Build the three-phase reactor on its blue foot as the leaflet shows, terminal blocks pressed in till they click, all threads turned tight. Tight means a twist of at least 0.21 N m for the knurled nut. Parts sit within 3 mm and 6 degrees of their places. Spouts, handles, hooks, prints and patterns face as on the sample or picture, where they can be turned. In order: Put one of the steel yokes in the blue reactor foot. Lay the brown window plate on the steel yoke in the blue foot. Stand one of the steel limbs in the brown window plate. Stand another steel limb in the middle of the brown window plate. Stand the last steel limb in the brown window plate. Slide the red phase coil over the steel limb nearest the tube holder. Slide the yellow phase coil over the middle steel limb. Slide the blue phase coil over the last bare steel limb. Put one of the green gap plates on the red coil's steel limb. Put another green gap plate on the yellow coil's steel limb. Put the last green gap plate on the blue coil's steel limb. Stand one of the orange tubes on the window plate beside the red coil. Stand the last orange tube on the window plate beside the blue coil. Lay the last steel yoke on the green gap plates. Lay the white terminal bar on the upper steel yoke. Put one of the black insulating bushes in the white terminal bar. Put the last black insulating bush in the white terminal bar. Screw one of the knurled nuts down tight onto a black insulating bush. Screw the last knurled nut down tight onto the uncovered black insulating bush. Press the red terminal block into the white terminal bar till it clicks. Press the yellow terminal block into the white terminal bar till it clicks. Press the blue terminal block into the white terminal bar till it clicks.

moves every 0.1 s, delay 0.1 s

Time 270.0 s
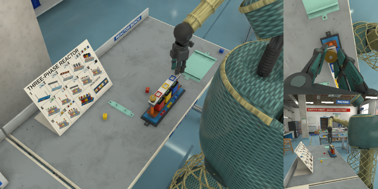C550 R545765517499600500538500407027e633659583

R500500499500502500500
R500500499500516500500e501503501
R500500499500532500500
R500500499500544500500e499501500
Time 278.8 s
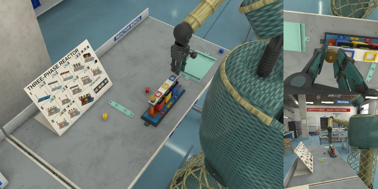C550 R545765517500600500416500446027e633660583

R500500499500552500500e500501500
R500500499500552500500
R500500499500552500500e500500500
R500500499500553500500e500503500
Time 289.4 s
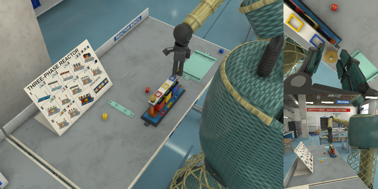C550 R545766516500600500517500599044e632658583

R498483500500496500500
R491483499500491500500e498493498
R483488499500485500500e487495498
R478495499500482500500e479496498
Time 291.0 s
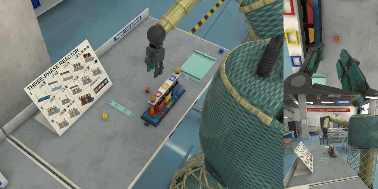C550 R513769515500600500431500572044e599660580

R488521500500482501500e485516500
R491523500500481501500e488515501
R492523499500482501500e487514500
R494524498500482500500e489514501
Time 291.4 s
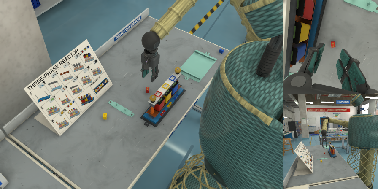C550 R508779515500600500414500550044e593667580

R496524499500482500500e488514499
R497524500500482500500e492514501
R498523500500483501500
R500520500500488501500
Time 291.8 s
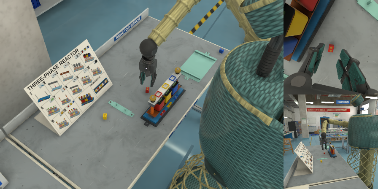C550 R506789515500600500403500525044e588673580

R500515500500493500500
R500509499
hold
hold
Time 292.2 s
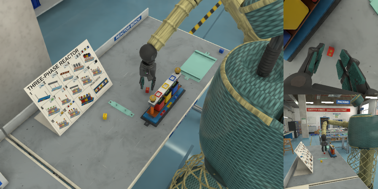C550 R506795515500600500401500516044e587675579

R500499500
R500501500
R500510501e499508501
R500519501e496514501
R500521501e494514500
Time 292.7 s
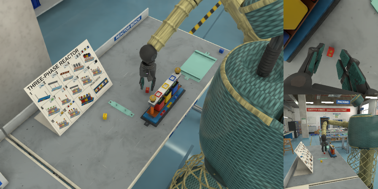C550 R506798515500600500401500516044e586678580

R500517500e494511499
R500509499
R500503499
hold
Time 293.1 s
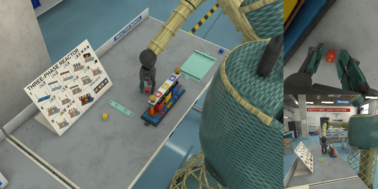C550 R506804515500600500401500516044e584681580

R500500500500501500463
hold
hold
hold
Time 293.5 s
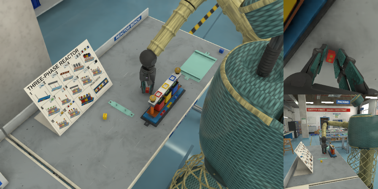C550 R506804515500600500401500517018e585681580

hold
hold
R500488500500501500500
R500474499500503500500e507485500
R500459497500506500500e511477500
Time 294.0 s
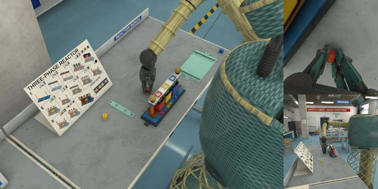C550 R506800515500600500402500518018e586678580

R501450494500509500500e513472499
R503447491500510500500e514469498
R505448486500510500500e511470496
R507452478500510499500e506471494
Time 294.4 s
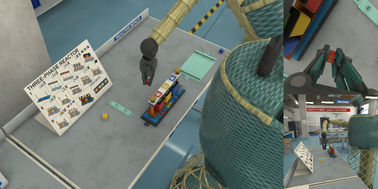C550 R507779512499600500405499531018e592665579

R510459469500511499500e499474492
R514470459500511499500e491478490
R516480453500510500500e483482488
R517488450500510500500e477485486
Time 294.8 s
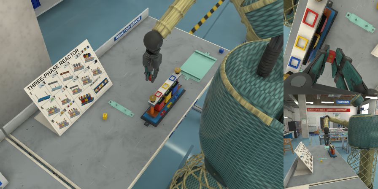C550 R512763498499600501411499546018e589655575

R517493452499510499500e474487485
R512502465499507499500e477497489
R507510480499504500500
R503510492499502500500
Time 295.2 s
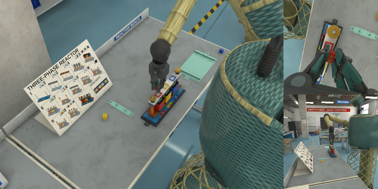C550 R518762480500600501417499556018e579652570

hold
hold
hold
R500501499
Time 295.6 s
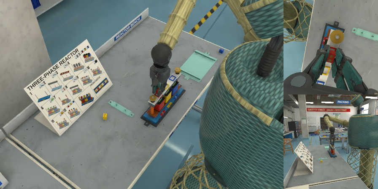C550 R519764479499600500418500557018e579653570

R500503499
R500504499
R500504500
R500504500
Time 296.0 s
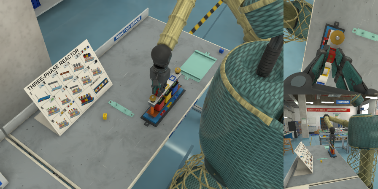C550 R519765479500600500418500557018e578654570

R500504500
R500503500
hold
hold
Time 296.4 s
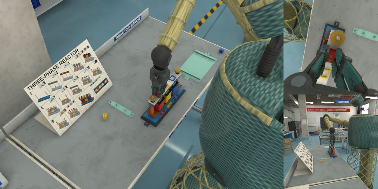C550 R519767479500600500418500557018e577654570

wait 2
R500502500
R500505500
R500507500
R500509500
R500510500
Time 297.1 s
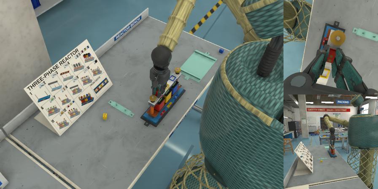C550 R519767479499600500418499557018e577654569

hold
R500507500
R500504500e499505501
R500501500e500504501
R500499500
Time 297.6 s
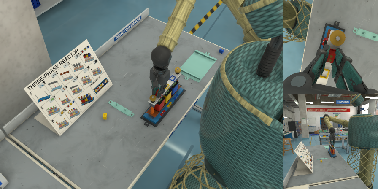C550 R519767479500600500418500557018e577655570

R500498500
hold
hold
R500499500500500500513
R500497500
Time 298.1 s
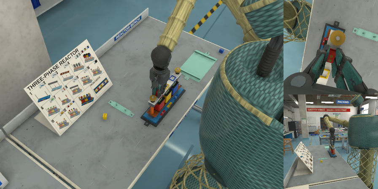C550 R519767479499600500418500557018e577655570

R500488500
R498478499500499500513e508488499
R487470497500496500500e503486495
R474470495500493500500e493488491
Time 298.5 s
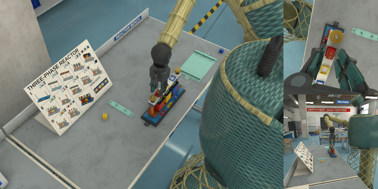C550 R518760479499600500417499556044e579650569

R460486494500491500500e478498488
R452508493500491499500e464511486
R450523493500491500500e459521486
R452528493500491500500e460524486
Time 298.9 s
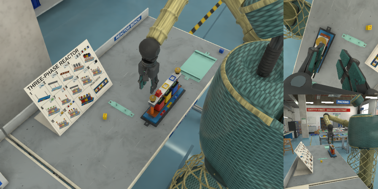C550 R500757477500600500411500545044e566653563

R455530493500491501500e462524484
R455531493500490501500e464525484
R454531493500490501500e465527483
R454532493500491501500e466528482
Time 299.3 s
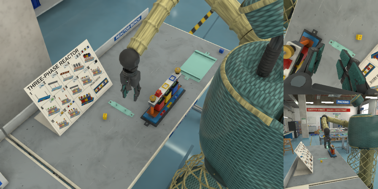C550 R480769474501600500405501532044e550664556

R455532493500491501500e468529481
R456532493500491501500e470528480
R457533493500491501500e471530479
R460534494501491501500e474531480
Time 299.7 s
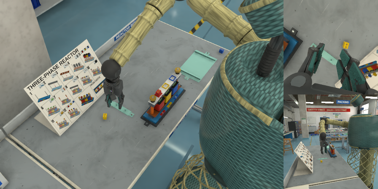C550 R461783471501600499402501519044e537677547

R472530496501493502500
R485524498500496502500
R495514500
R499505500
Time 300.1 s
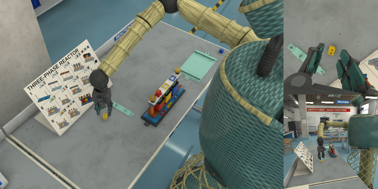C550 R451794469500600500401500510044e531685543

hold
hold
hold
hold
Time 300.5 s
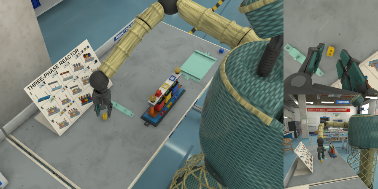C550 R451795469499600500401500510044e531684543

hold
R500501500
hold
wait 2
R500510500
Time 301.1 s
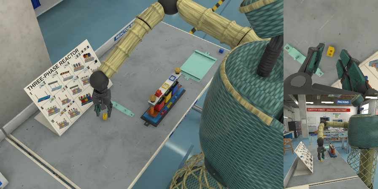C550 R450795469499600500401500510044e531685543

R500519501e497513498
R501522501e497515498
R501517500e498512499
R500509500
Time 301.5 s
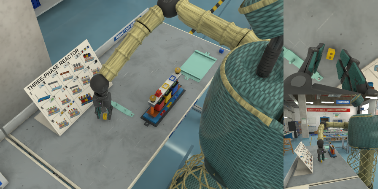C550 R451802470500600500401500510044e530690542

hold
hold
R500500500500500500463
hold
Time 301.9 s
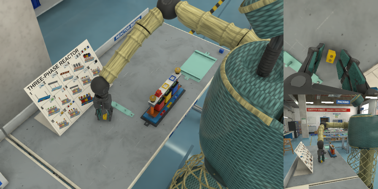C550 R451804470500600500401500510044e530691542

hold
hold
hold
hold
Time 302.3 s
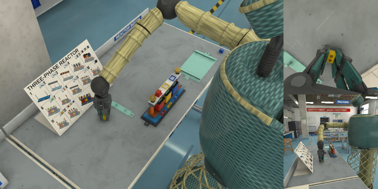C550 R451804469500600500401500510018e530691542

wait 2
R501488500500501500500
R503474500500502500500e505483504
R511462503500505500500e512474510
R521457506500507500500e518470515
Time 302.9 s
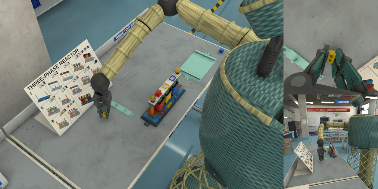C550 R453794470499600500401499514018e532684544

R530458510500508499500e525467520
R537463511500508499500e528469521
R542468512500508499500e532472523
R545472513500508499500e534475523
